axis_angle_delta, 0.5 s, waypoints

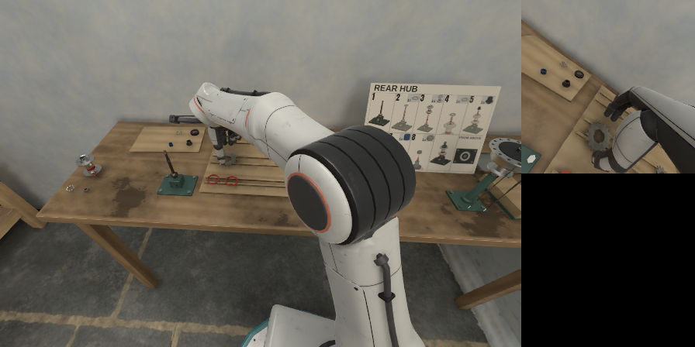R 597 463 65, 0 0 -100, 98 19 0, 81, tips 21 15 177, 33 118 178, 9 118 178, -14 57 94, -30 55 85. Base. Camera 19 179 604, 67 17 -73, 25 -97 0

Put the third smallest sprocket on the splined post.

position: 0.0 0.0 -0.8; rotation: 0.87 -0.47 0.13 0.5; gripper: 8.2; thumb: 0.0 0.0 0.0; index: 0.1 0.0 0.0; middle: 0.0 0.0 0.0; ring: 0.0 0.0 0.0; little: 0.0 0.0 0.0
base: 0.0 0.0 0.0
